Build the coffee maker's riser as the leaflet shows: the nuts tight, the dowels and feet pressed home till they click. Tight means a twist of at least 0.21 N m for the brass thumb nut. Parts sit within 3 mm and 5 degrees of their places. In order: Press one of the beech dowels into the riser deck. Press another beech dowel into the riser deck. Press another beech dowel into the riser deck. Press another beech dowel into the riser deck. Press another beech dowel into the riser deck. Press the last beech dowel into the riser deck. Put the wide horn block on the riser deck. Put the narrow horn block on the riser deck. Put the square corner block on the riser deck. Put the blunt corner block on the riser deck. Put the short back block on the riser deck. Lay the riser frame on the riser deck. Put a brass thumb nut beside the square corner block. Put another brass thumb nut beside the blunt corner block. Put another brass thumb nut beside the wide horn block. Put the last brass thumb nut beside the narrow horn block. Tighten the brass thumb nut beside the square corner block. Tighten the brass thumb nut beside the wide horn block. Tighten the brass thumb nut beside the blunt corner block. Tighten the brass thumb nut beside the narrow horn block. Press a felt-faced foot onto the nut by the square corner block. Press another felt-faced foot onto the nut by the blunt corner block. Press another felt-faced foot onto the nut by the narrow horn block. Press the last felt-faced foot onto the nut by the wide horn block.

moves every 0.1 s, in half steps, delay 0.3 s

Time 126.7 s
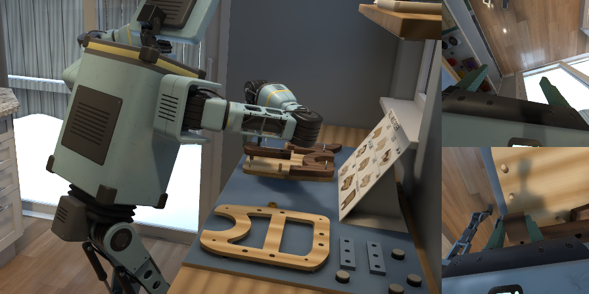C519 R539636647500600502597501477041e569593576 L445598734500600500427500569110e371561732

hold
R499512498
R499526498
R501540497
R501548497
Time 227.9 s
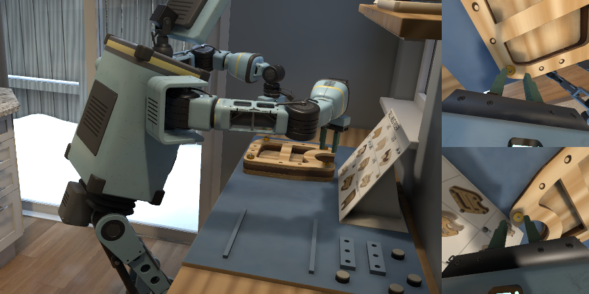C519 R603627622500600500427500568036e563582558 L557627687500600500426500433036e487566719

R508510519 L493504522502496499500
R505518518500502500500 L494512523
R504520509 L496518515500498500500
R502514503 L498514504
hold
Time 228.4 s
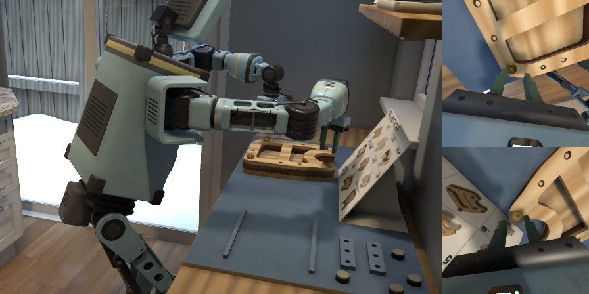C519 R604628624500600500427500568036e563583560 L556628689500600500427500432036e486566720

L500500500
hold
hold
hold
hold
hold
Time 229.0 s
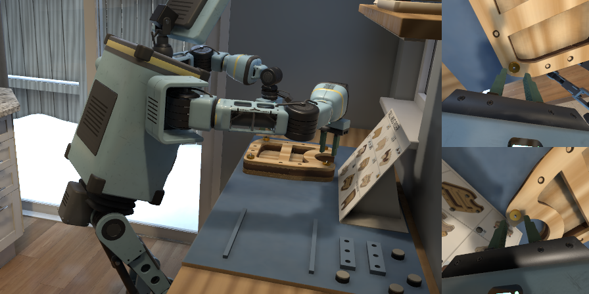C519 R604631626500600500428500569036e563584561 L555630691500600500428500431036e486568722

L501500502
hold
L500500500
hold
R500506500 L500504500500498500500
R501516502500498500500 L501514502
R503528501500496500500 L503528501500496500500
R503538501500496500500 L503540501
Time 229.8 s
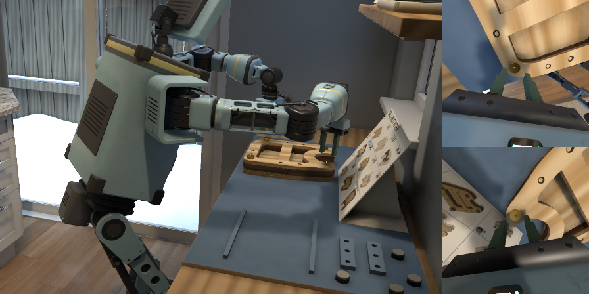C519 R604631626500600500428500569036e563584561 L555630691500600500428500431036e486568722

R502540499 L503540501502498499500
R500534500500498500500 L500532500
R500520500500498500488 L500520500500498500489
L498510501
R500502500 L500502500
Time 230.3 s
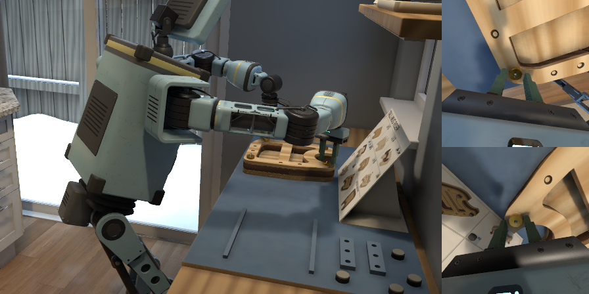C519 R605640626500600500426500567036e563588561 L556639691500600501429501429036e486572722

L500500500500500500497
hold
hold
R500502500500526500500 L500500500500526500500e500496500
R500502500500572500500 L500500500500572500500
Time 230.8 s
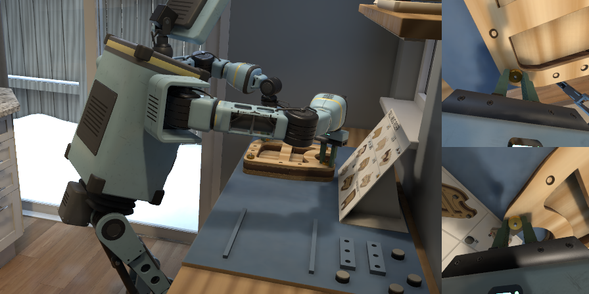C519 R604641626500600500425500567026e563589562 L556641691500600501430501429026e487573722

R500502500500602500500 L500500500500602500500
R500502500500612500500 L500500500500612500500e501508502
R500502500500614500500 L500500500500614500500
R500502500501614502500 L500500500500614500500e500502500
R500500500501614502500 L500500500501612502500
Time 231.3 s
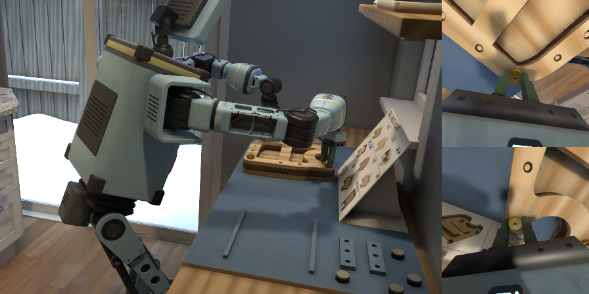C519 R604642626500600500471500596026e563589561 L556641691500600500403501476026e487574722

R501500502500616500500 L500500500501614502500
R501500502500616500500 L500500500500616500500e501506502
R501500502500616500500 L500500500500616500500
R501500502500618500500 L500500500501618502500
R501500502500616500500 L500500500499616503500e502506499
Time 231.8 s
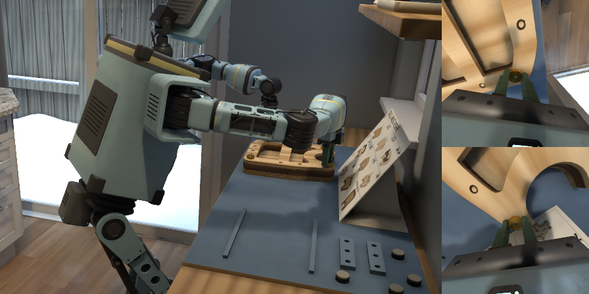C519 R604642626500600500571500571026e562590562 L556641691500600501432500574026e486576722

R501500502500614500500 L500500500498614501500
R501500502500614500500 L500500500500614500500e500502500
R501500502500614500500 L500500500500614500500
R501500502502614499500 L500500500500614500500
R503500501502614499500 L500500500500614500500e500502500
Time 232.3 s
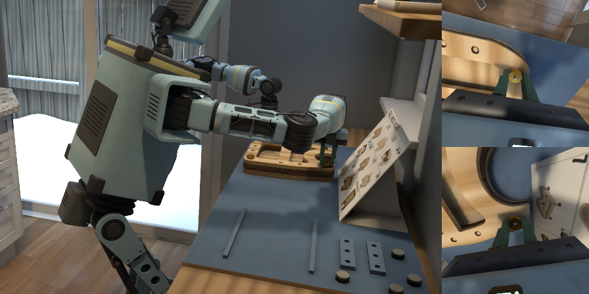C519 R604642626500600499596500471026e562592562 L556641691500600500533500594026e486578723

R503500501500612500500 L500500500500614500500
R503500501500614500500 L500500500500614500500
R503500501500614500500 L500500500500612500500e502500499
R503500501500614500500 L500500500500614500500
R503500501500614500500 L500500500500614500500
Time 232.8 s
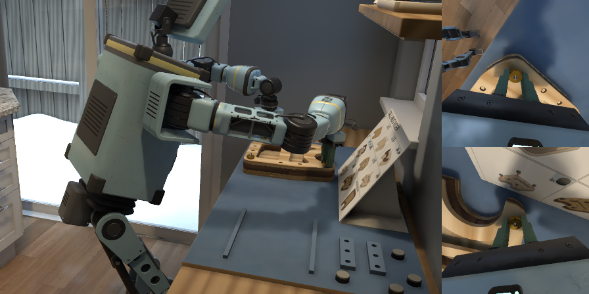C519 R604642626500600499521500402026e562593562 L556641691500600500599500516026e486579723

R503500501500614500500 L500500500500614500500e501502502
R503498501500612500500e500500500 L500498500500612500500
R503498501500612500500 L500498500500614500500
R503498501500614500500 L500498500500614500500
R502498499500614500500 L500498500500612500500
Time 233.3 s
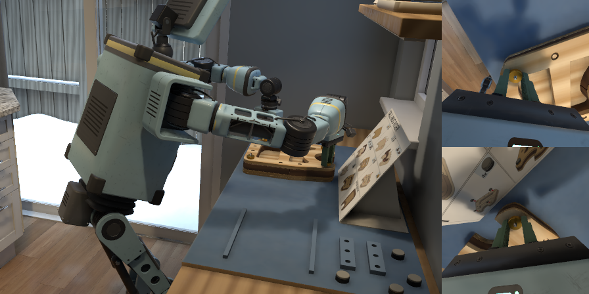C519 R604642626499600500425499434026e562596563 L556641691500600500562500422026e486580723

R502498499500580500509 L500498500502578499509e503498501
R500498500500492500500 L500498500500492500500
R500498500499418498500 L500500500500420500500
R501498502499390498500 L500500500500390500500e501494497
R500502500500386500500 L500502500500386500500
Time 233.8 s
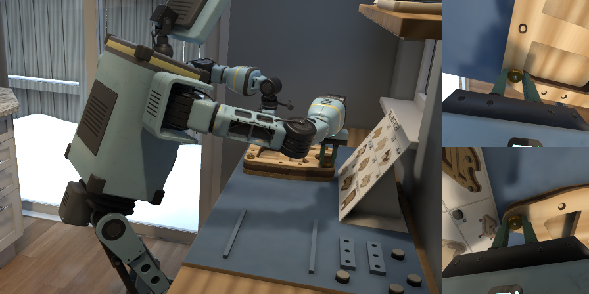C519 R605642626500600500401500513034e562597563 L556641691501600501483501401035e486580723

R500500500500386500500 L500500500500386500500
R499502498500386500500 L500502500500386500500e500498500
R500500500500384500500 L501498502500386500500
R500500500500384500500 L500498500500386500500e500492500
R501500502500386500500 L499502498500384500500
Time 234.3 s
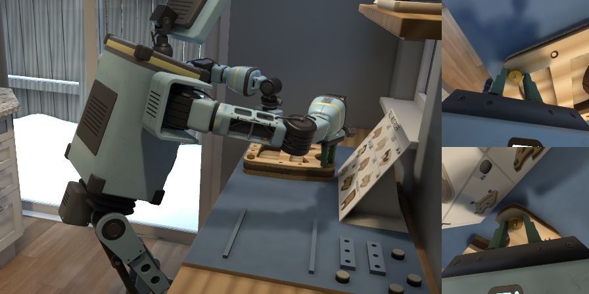C519 R605642626500600500436500423035e562595563 L556641691500600500574500433035e486580723

R500500500500388500500 L500500500500386500500
R500500500500386500500 L500500500500386500500e499492498
R500500500502386499500 L500500500500386500500
R500498500502386499500 L500500500500386500500
R499502498500386500500 L500502500500386500500e500496500
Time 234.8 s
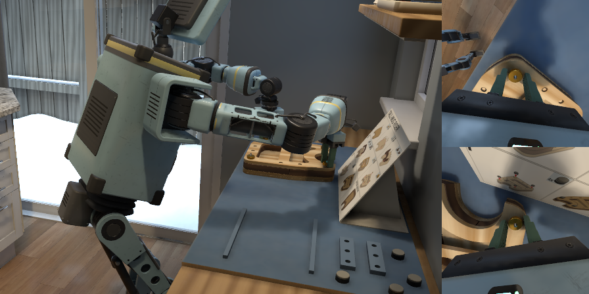C519 R605642626500600499537500407035e562593563 L556641691500600500594500533035e486579723

R500500500500386500500 L500500500500386500500
R500500500500388500500 L500498500500388500500
R500498500500386500500 L500500500500386500500e499490498
R500500500500384500500 L500500500500382500500
R500500500502382499500 L500500500500382500500
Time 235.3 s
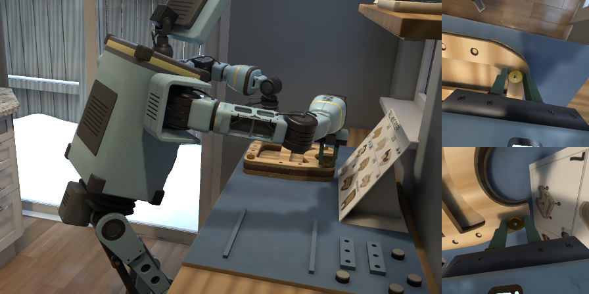C519 R605642626500600500599500488035e562592562 L556641691500600500517500599035e487577722

R500500500500384500500 L498502501500386500500
R500500500500386500500 L500500500500386500500e500492500
R500500500500388500500 L500500500500386500500
R500500500500386500500 L500500500502386499500
R500498500502386499500e500488500 L500498500502386499500e499488498
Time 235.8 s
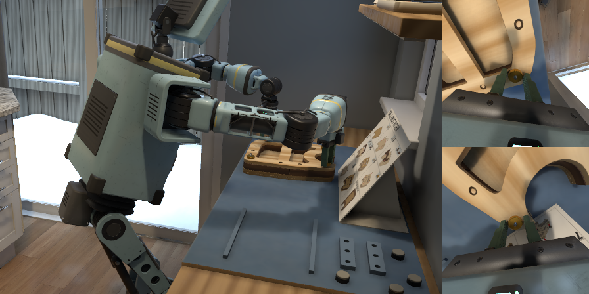C519 R605642626500600500557500582035e562591562 L556641691500600500421500561035e487577722

R500500500500386500500 L500500500499388498500
R500500500500386500500 L500500500499388498500
R500502500500398500490 L500502500500398500490e501490497
R500500500500438500500 L500498500500438500500
L500498500500478500500
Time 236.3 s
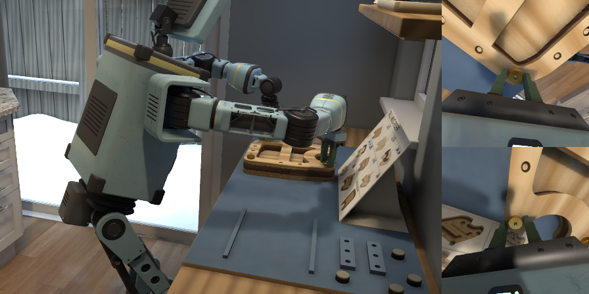C519 R605641626500600500456500590035e562589562 L556641691500600500408501460035e487574722

R500500500500498500496 L500500500500496500497
hold
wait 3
R500500500500546500500 L500500500500548500500
R500500500500594500500 L500500500500596500500
R500500500500612500500 L500500500500614500500e499506503
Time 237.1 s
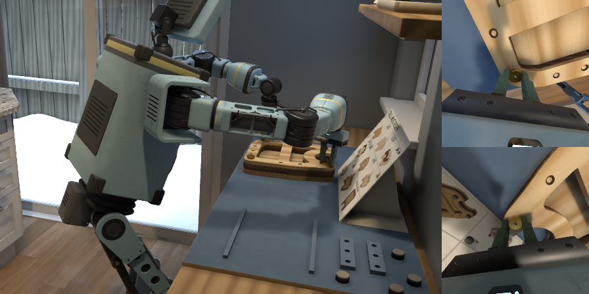C519 R605642626500600500426500567026e563589562 L556641691500600501430501428026e487573722

R500500500500614500500 L500500500500614500500
R500500500500614500496 L500498500500612500500
R500500500500614500508 L500498500500614500500e501508502
R500500500500614500500 L499498498500614500500
R500500500501614502500 L499498498501614502500e501500497
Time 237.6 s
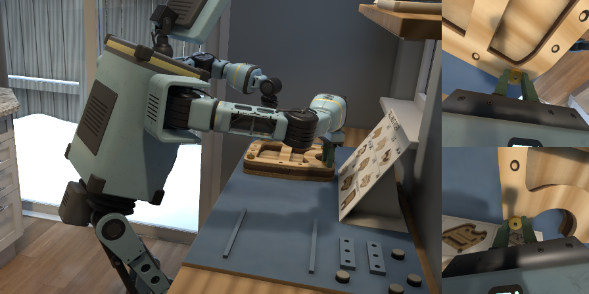C519 R605642626500600500493500600026e563590562 L556641691500600501400500498026e487575722

R500500500501616502500 L499498498501616502500
R500500500500618500500 L500498500500618500500
R500500500500618500500 L500498500498618501500e499506503
R501500502500616500500e501500502 L498498501501616502500
R501500502500614500500 L500498500500614500500
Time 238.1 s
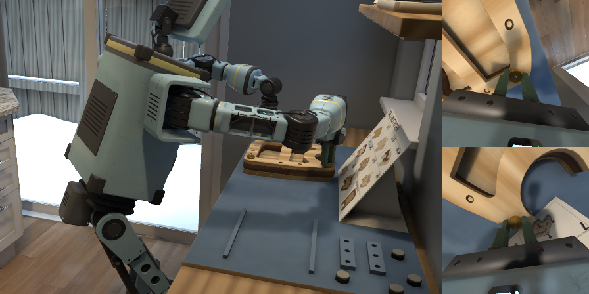C519 R605642626500600500584500554026e562591562 L556641691500600501450499586026e487576722

R501500502500614500500 L500498500500614500500
R500500500500614500500 L500498500500614500500e500502500
R500500500500614500500 L500498500501614502500
R501498502500614500500 L500498500500612500500
R501498502501614502500 L500498500500614500500e498500501
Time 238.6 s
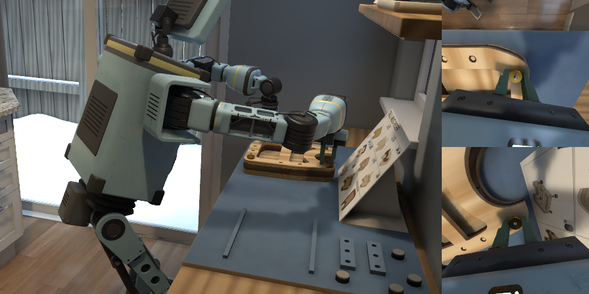C519 R605642626500600500587500451026e562592562 L556641691501600500553499585026e486578723

R501498502500614500500 L500498500500614500500
R501498502500614500500 L500498500500614500500
R501498502500614500500 L501498502500614500500e500500500
R500498500500612500500 L501498502500612500500
R502498499500614500500 L501498502500614500500
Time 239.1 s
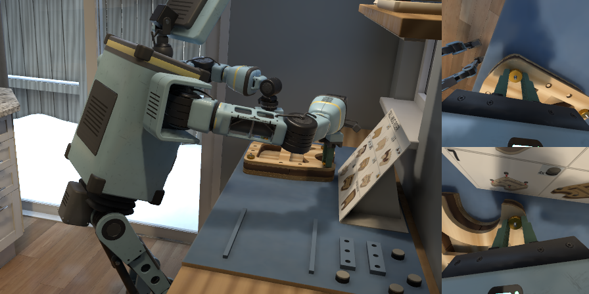C519 R604642626500600499500499400026e562593562 L556641691500600500600500495026e486579723

R500498500500614500500 L500498500500614500500e500500500
R500498500500614500500 L500498500500614500500
R500498500500612500500 L500498500500614500500
R500498500500608500510 L500498500500608500509e498500501
R500498500500538500509 L500498500500538500500
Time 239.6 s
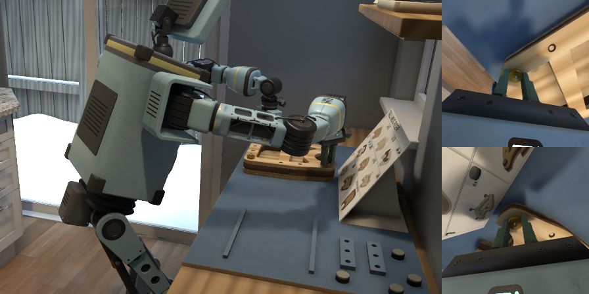C519 R604642626500600500412500452026e562596563 L556641691500600500544500410026e486580723

R500498500500448500500 L500500500500448500500
R500502500500398500500 L500502500500398500500e500498500
R502502499500386500500 L500500500500386500500
R500500500500388500500 L500500500500388500500
R500500500500388500500 L499500498500386500500e500494500
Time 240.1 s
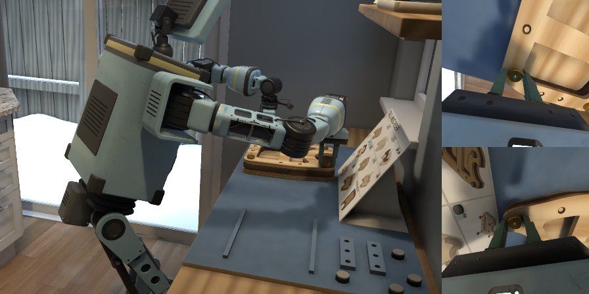C519 R604642626500600500400500496035e562596563 L556641691500600500499500400035e486580723

R500500500500386500500 L498500501502386499500
R500498500500386500500 L500498500502386499500
R500500500500386500500 L500500500500386500500e500496500
R500500500502386499500 L500500500500388500500
R500500500502386499500 L500500500500388500500e499492498
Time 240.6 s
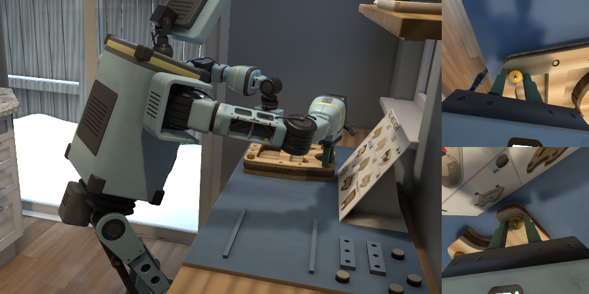C519 R605642626500600500455499411035e562595563 L556641691500600501587500451035e486579723

R500498500500386500500 L500500500499386498500
R500500500500388500500 L500500500499386498500
R498502501500386500500 L500502500500386500500e502496499
R500498500502386499500 L500498500500386500500
R499500498502388499500 L499498498500386500500
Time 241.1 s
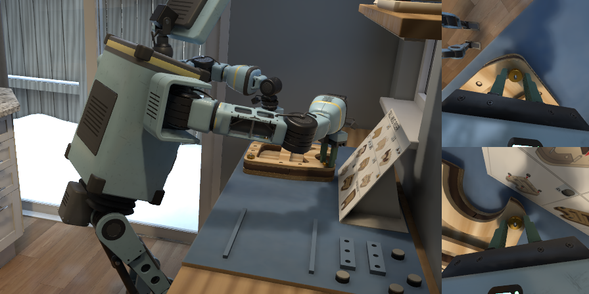C519 R605641626500600500556500417035e562593562 L556640691501600501585499552035e486578723

R500498500500386500500 L500500500500386500500e499494498
R500500500500384500500 L500502500500386500500
R500500500500382500500 L501500502500382500500e499490498
R500502500500384500500 L500500500499382498500
R500498500502386499500 L500498500499386498500
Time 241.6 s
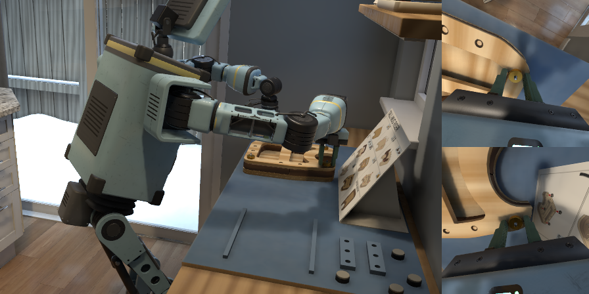C519 R604642626500600500600500509035e562592562 L556641691500600501496499600035e487577723

R500500500502386499500 L500500500500388500500e501492497
R502500499500386500500 L500500500500386500500
R502500499500386500500 L500498500500386500500
R500500500500386500490 L500502500500386500490e499492498
R498500501499386498500 L500500500500386500500
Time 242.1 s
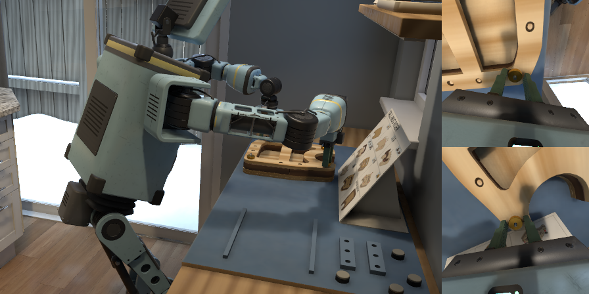C519 R604642626500600500538500592035e562591562 L556641691500600500410500543035e487576722

R500500500499388498495 L500498500500388500500
R500500500500446500500 L500498500500446500495
R500500500500536500500e502494499 L500500500500536500500e499496498
R499500498500594500500 L500498500500594500500
R500500500500612500500 L500498500500612500500
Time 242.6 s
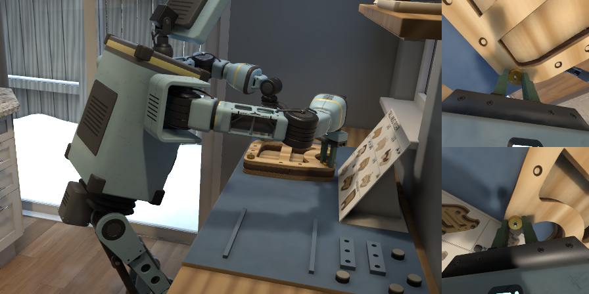C519 R605642626500600500438500579027e563589562 L556641691500600500419500442027e487574722

R500500500500614500500 L500498500500614500500e499506503
R500500500500614500500 L500498500500614500500
R500500500500614500500 L500498500500614500500
R500500500500614500500 L500498500500612500500e498504501
R500500500500614500500 L500498500500614500500
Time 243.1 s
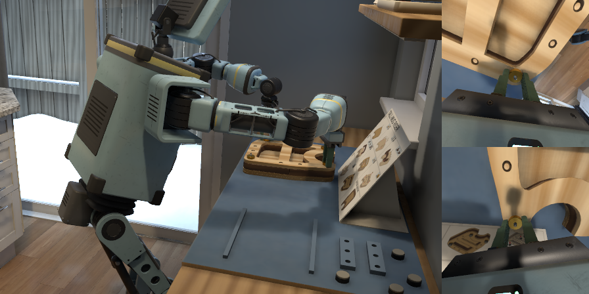C519 R605642626500600500505500600027e563589562 L556641691500600501401500510027e487575722

R500500500500616500500 L500498500500618500500
R500498500500618500500 L500498500500618500500e500500500
R500498500500618500500 L500498500501616502500
R500498500501614502500 L500498500501614502500
R501498502500614500500 L500498500500614500500
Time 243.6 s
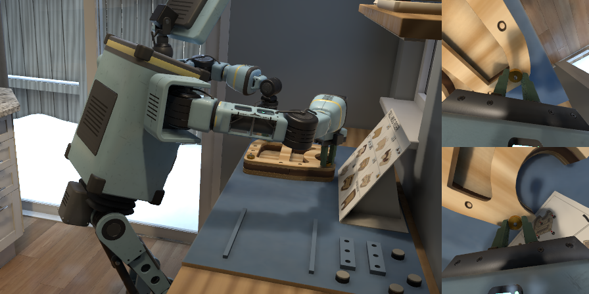C519 R605642626500600499590500543027e562591562 L556641691501600501462500592027e486577723

R501498502500614500500 L500498500500614500500e499502503
R501498502500614500500 L500498500500614500500
R500498500500614500500 L500498500500614500500e500498500
R500498500500614500500 L500498500500614500500
R500498500500614500500 L500498500501614502500
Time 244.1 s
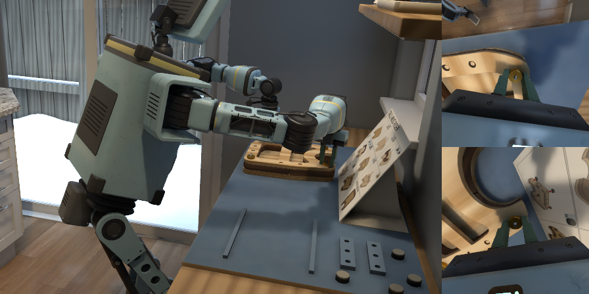C519 R605642626500600499580500440027e562592562 L556641691500600500563499578027e486579723

R500498500500614500500 L498498501501614502500e500502500
R500498500500612500500 L500498500500614500500
R500498500500614500500 L500498500500614500500
R500498500500614500500 L500498500500614500500e500500500
R500498500500614500500 L500498500500614500500
